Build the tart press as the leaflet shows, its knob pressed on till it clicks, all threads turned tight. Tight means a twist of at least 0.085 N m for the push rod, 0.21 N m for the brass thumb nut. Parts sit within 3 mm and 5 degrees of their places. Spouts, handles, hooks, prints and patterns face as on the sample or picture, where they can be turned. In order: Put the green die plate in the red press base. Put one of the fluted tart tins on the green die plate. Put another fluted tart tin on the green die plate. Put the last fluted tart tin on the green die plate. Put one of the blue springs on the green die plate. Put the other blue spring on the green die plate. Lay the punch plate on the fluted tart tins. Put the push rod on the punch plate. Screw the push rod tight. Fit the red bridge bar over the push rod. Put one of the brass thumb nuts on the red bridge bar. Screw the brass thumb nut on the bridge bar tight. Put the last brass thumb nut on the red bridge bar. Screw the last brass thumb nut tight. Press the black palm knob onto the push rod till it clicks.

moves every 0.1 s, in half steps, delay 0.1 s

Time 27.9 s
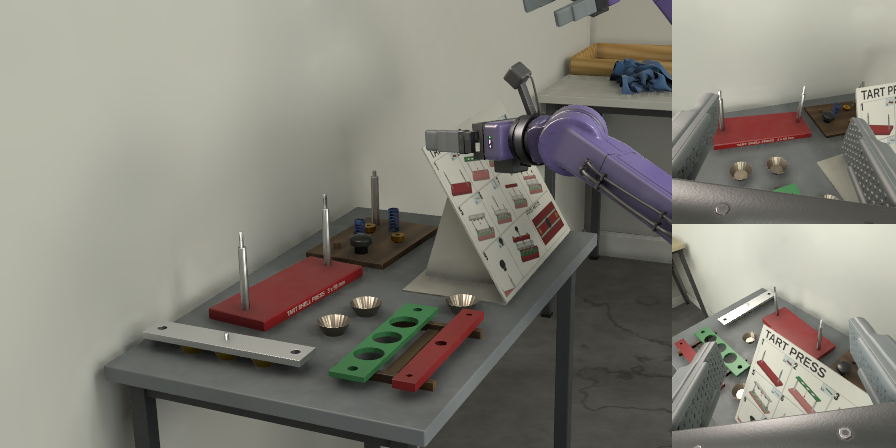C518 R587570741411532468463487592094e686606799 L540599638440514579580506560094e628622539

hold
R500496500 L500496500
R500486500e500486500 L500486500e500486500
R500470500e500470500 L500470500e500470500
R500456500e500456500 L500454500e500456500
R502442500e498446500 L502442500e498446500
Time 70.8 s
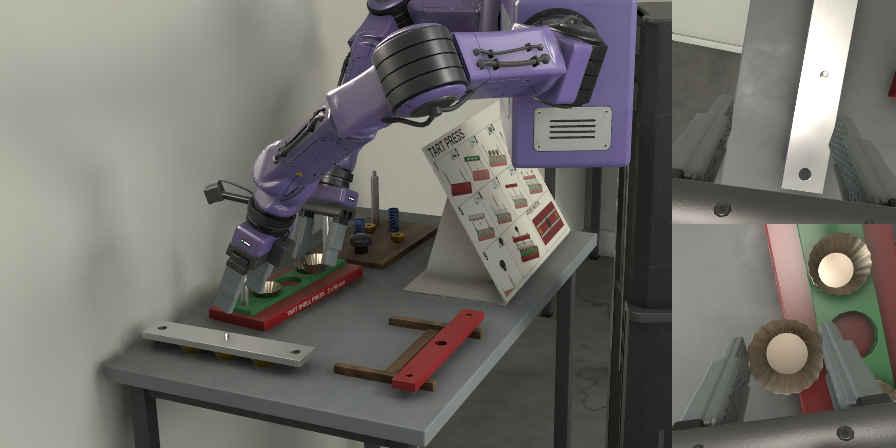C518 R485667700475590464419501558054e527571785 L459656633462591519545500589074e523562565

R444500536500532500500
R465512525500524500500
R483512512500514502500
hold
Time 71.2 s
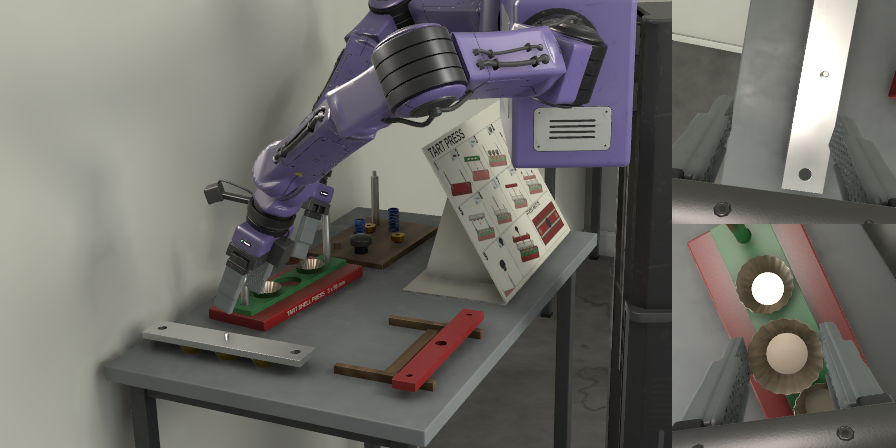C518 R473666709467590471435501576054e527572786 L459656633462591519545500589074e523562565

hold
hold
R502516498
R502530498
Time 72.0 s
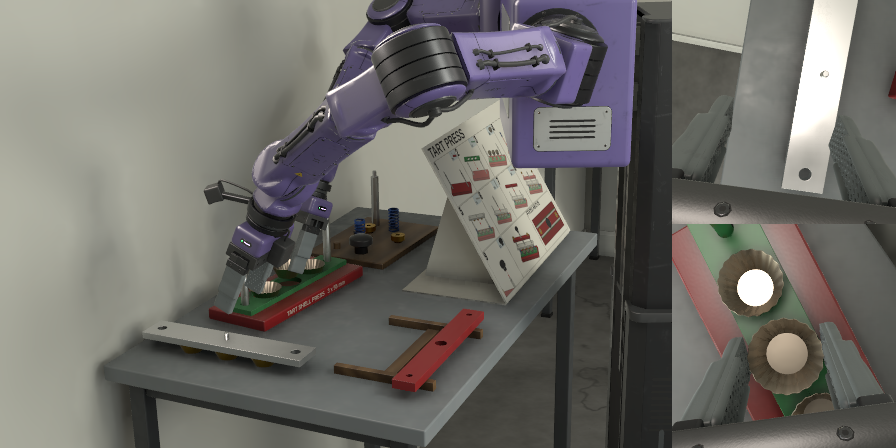C518 R472673709466590472437500578054e526576784 L459656633462591519545500589074e523562565

R500516500502500500508
hold
hold
R500500502
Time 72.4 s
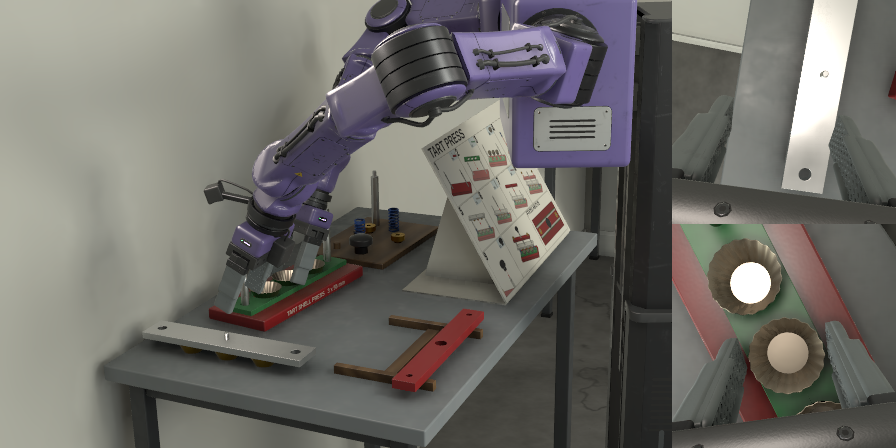C518 R472677709466590472437500578062e526578783 L459656633462591519545500589074e523562565

hold
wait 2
R500484500
R500464502500504500500
R502436518500514500500
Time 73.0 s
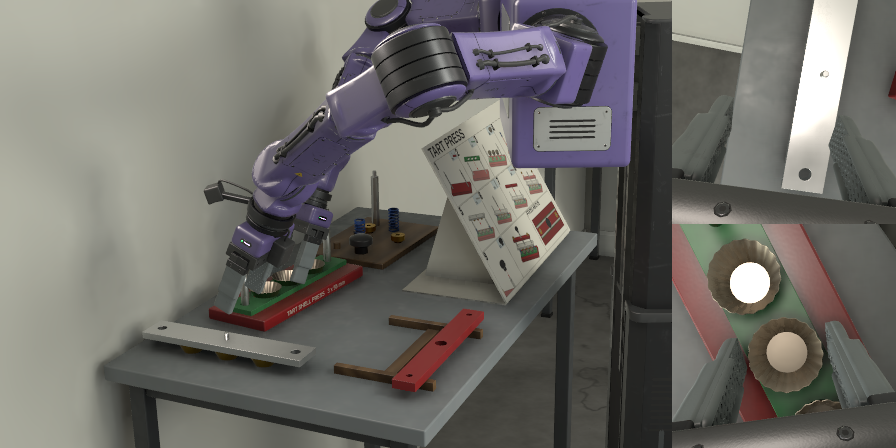C518 R472676709466590473437500578062e526578783 L459656633462591519545500589074e523562565

R507418537500528500500
R511410567500548500500
R514410591500564500500
R515422611498576502500
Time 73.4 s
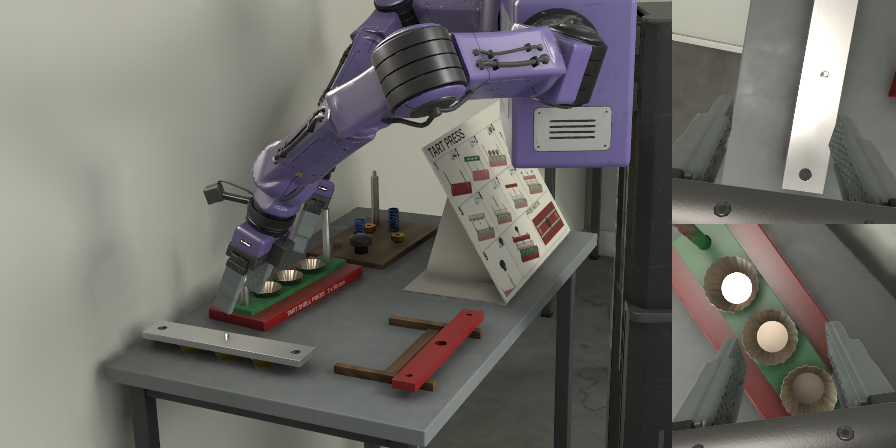C518 R473664715462590478449500586062e530571789 L459656633462591519545500589074e523562565

R519434623499580504482
R526454630499582504500
R536472632499582504500
R552494632500582502500
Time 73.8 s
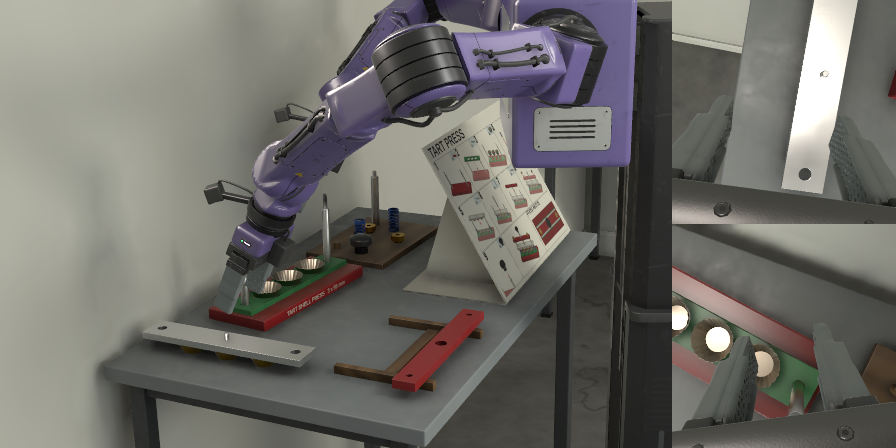C518 R477651737454589499499501600044e543567800 L459656633462591519545500589074e523562565

R568512630502580500500
R583532624504578501500
R594548614504574503500
R594558600505566505500
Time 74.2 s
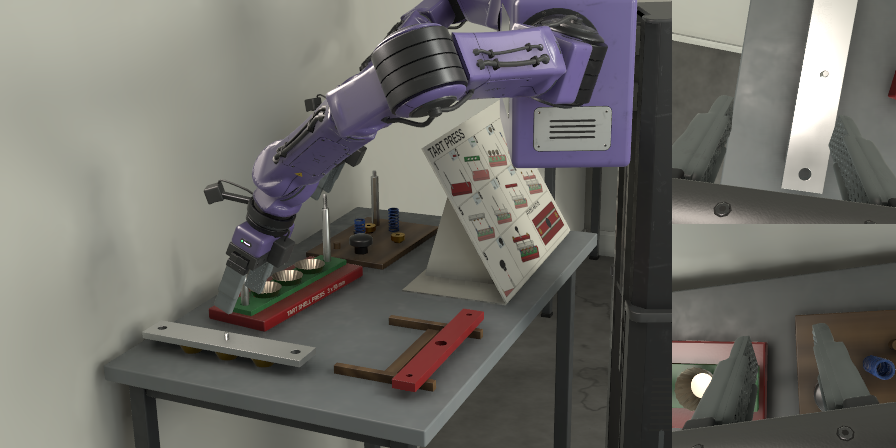C518 R489653759458588520545501590044e557568807 L459656633462591519545500589074e523562565

R588560585505558505500
R569552565504546503500
R551538548504534501500 L500500500
R528522529
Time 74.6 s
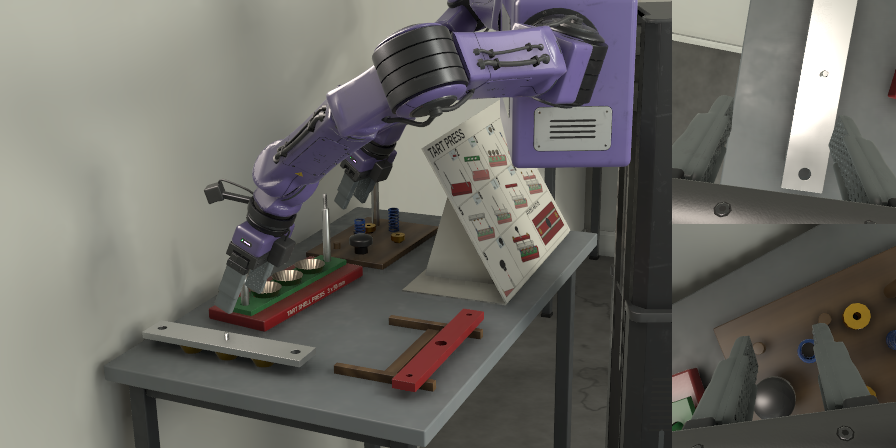C518 R503663773464586535571501570044e567573810 L459656633462591519545500589074e523562565

R512510513502508500500
R504502503502502500500
hold
hold
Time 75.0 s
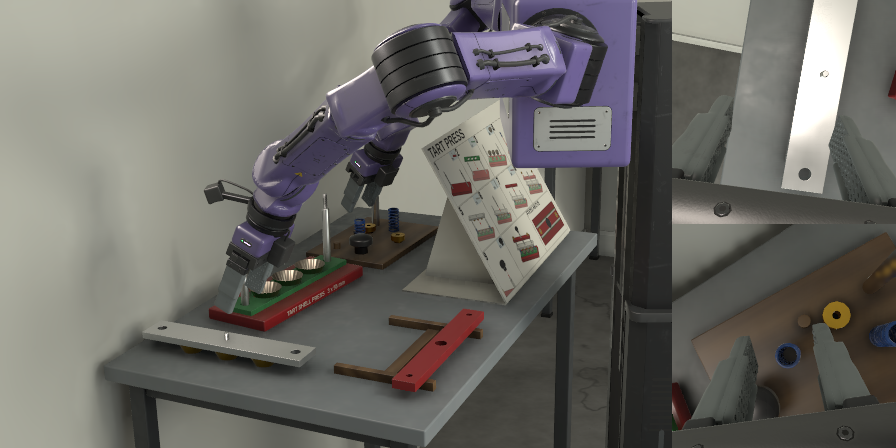C518 R505665776466586538575500566044e569573811 L459656633462591519545500589074e523562565

R501516496e490506497
R501534494e477514493
R501552494
R500556498
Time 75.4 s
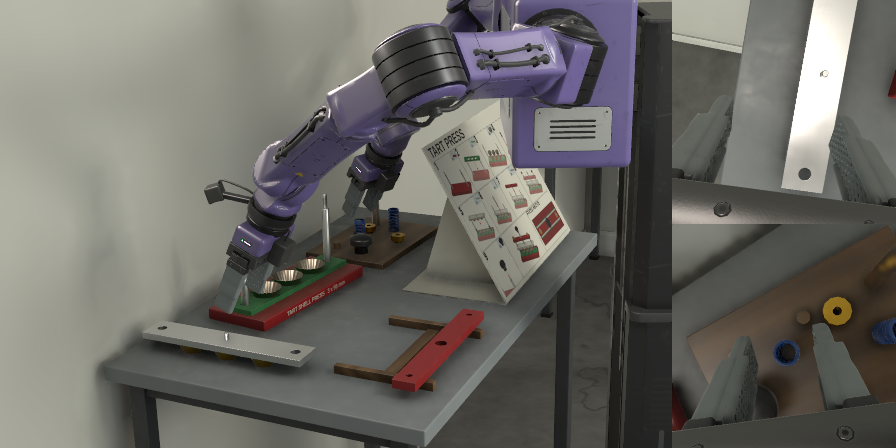C518 R506668775467586539575500566044e567574810 L459656633462591519545500589074e523562565

R500550498
R502540500
R502522500
hold
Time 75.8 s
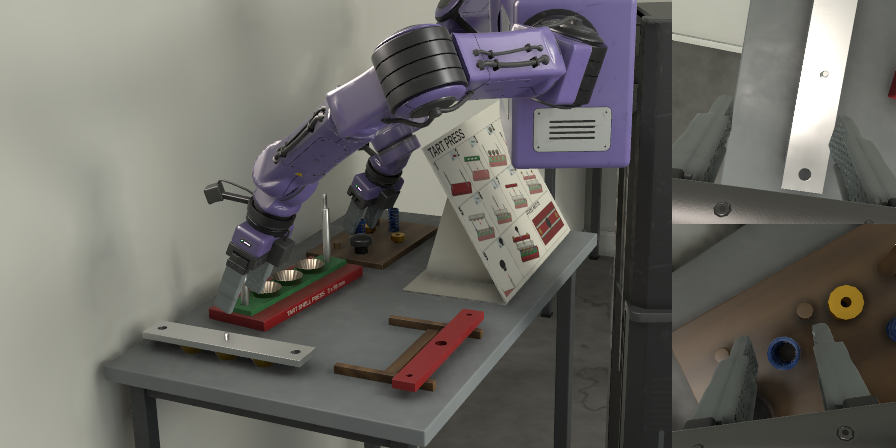C518 R506677775467586539575500566044e561577808 L459656633462591519545500589074e523562565

R500502500
R500500500500500500472
hold
hold
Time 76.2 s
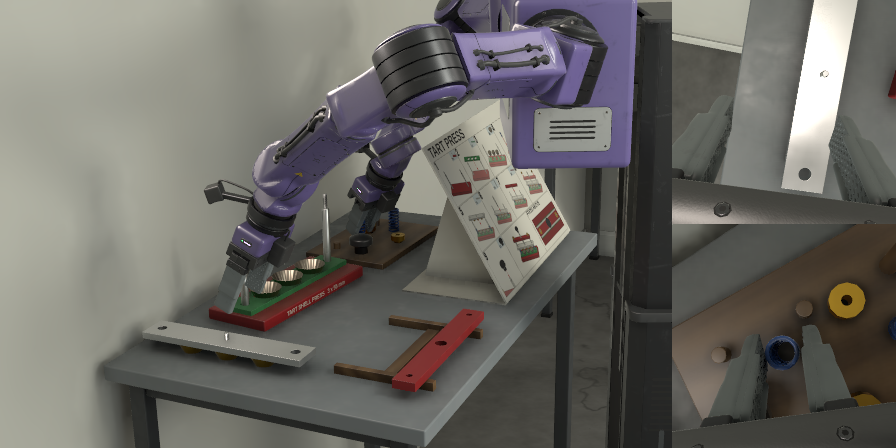C518 R506677775466586539575500566022e561577808 L459656633462591519545500589074e523562565

hold
hold
R500500500500500500493
R500500500500500500504
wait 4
R500482500500498500500
R497462496500494500500
R486436488500484500500
R474422473500476500500
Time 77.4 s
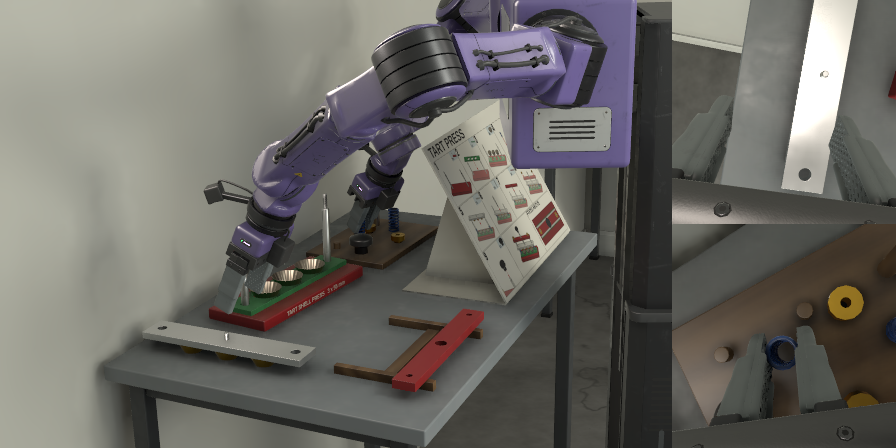C518 R506675775466586538574500567021e563576809 L459656633462591519545500589074e523562565

R451416452500466500500
R428422431500460500500
R409434411500456500500
R400446398500454500500
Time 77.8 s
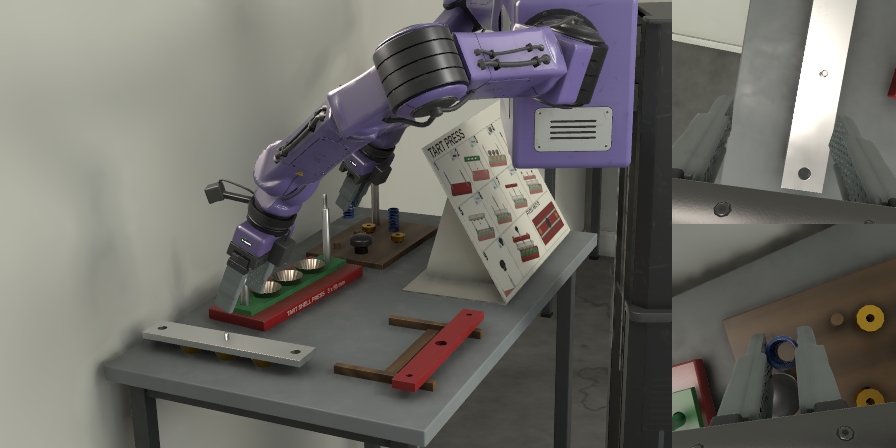C518 R500663770461586533564500577021e564573810 L460656633462591519545500589074e523562565

R400452388500452500500
R404454384500452500500
R411456377498452500500
R416456374498452502500
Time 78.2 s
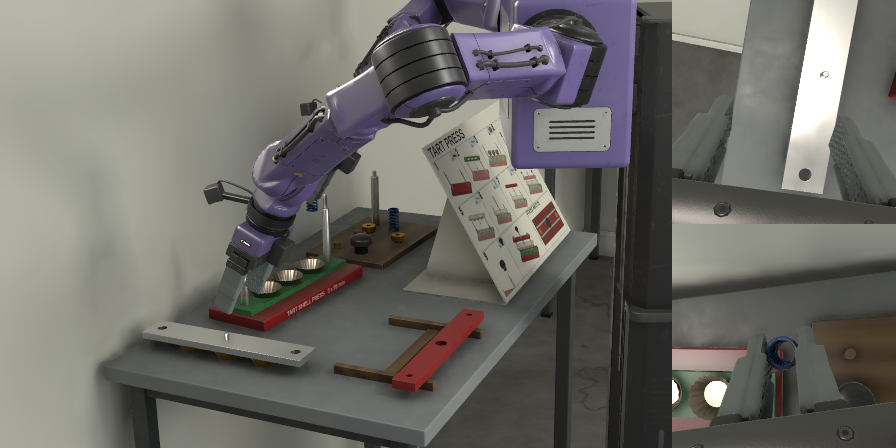C518 R481652750453586519537499593021e547568803 L459656633462591519545500589074e523562565

R424456367498452502500e423486438
R433456364498452500500e429488435
R443456358498452500500e432488428
R451456357498452500500e438490428
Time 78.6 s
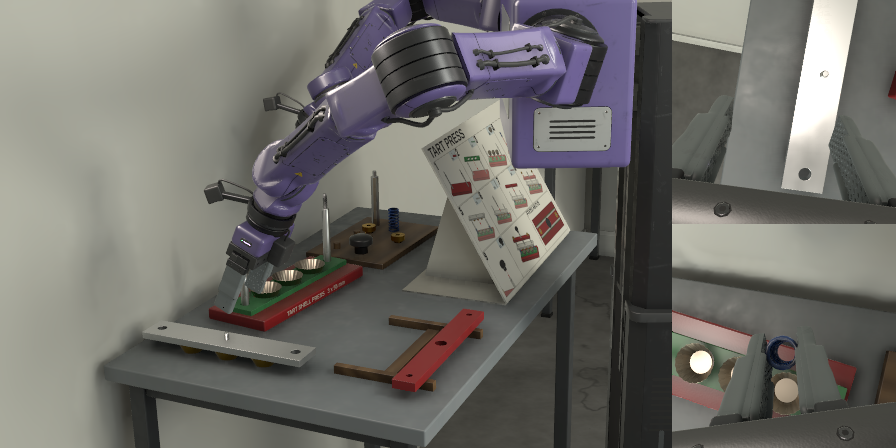C518 R467645727449586505509499600021e533564792 L459656633462591519545500589074e523562565

R458458354500452502500
R464462355500454500500
R472472367498458500500
R477484386498464500500
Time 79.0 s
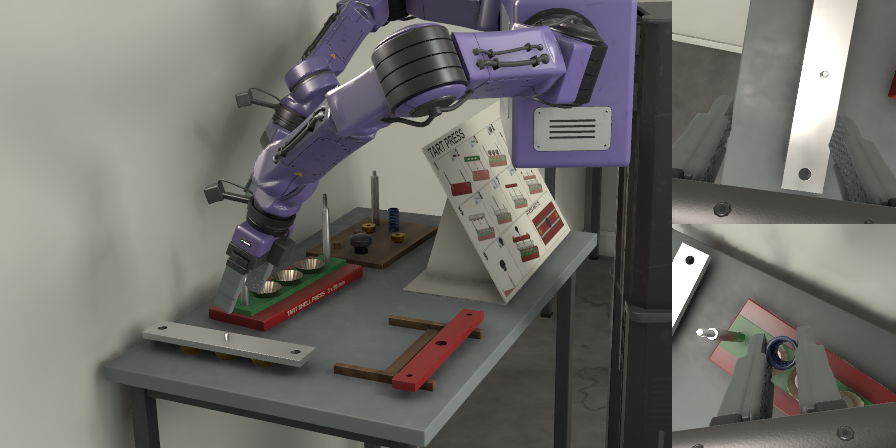C518 R459638702450586491480499598021e522562778 L459656633462591519545500589074e523562565

R483500418498472500500
R489512447498480502500
R495514476
hold
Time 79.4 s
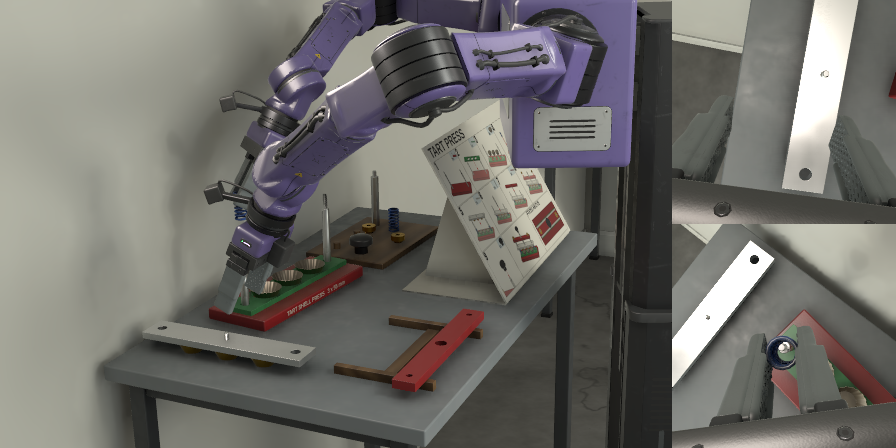C518 R456636685453586481462500593021e517563768 L459656633462591519545500589074e523562565

R500504500
hold
hold
R500514500
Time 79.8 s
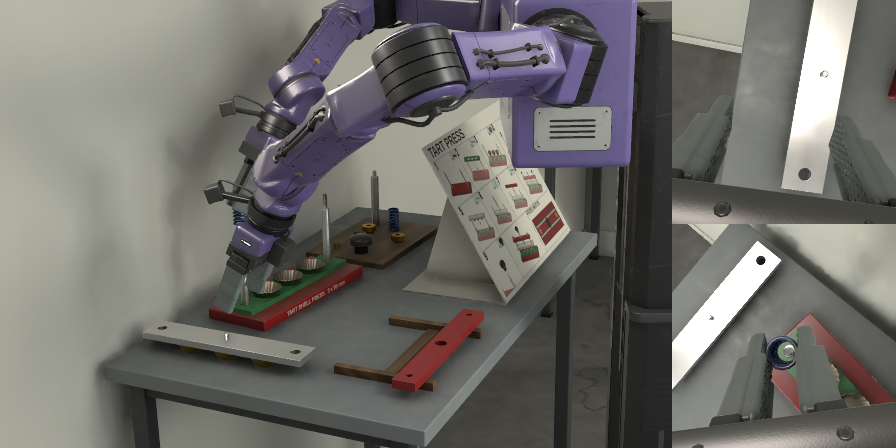C518 R456637684452586480461500592021e517564767 L459656633462591519545500589074e523562565

R502528500
R502540500
R500542500
R500536500
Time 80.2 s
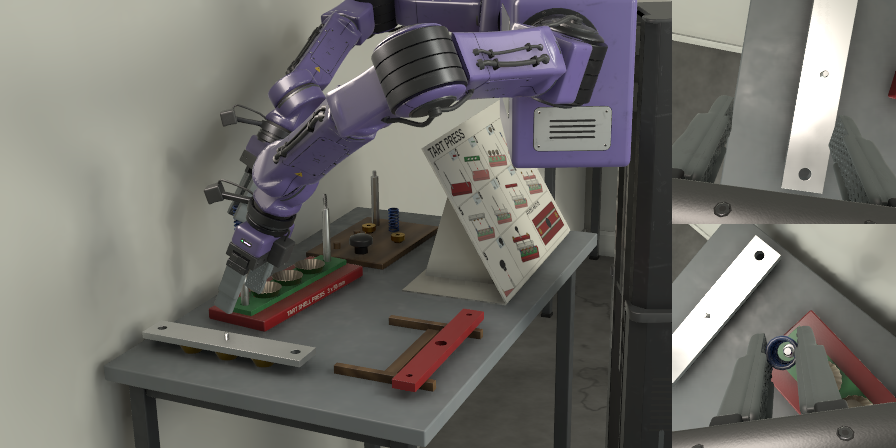C518 R456642684453586480461500592021e516566767 L459656633462591519545500589074e523562565

R500526500
R500520500
R500518502
hold
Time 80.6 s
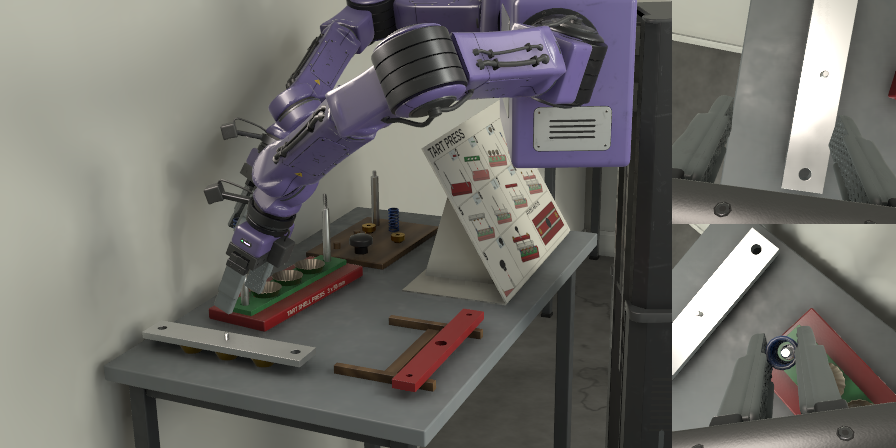C518 R456647684452586480461500592021e516569766 L459656633462591519545500589074e523562565

R500506500
hold
hold
hold
R502514500
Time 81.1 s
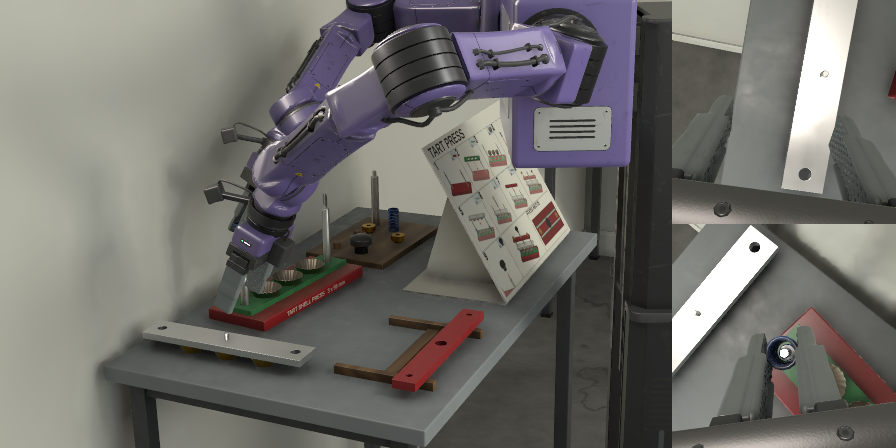C518 R456648684452586480461500592021e516570766 L459656633462591519545500589074e523562565

R500532500
R500552502
R500564500
R500570502
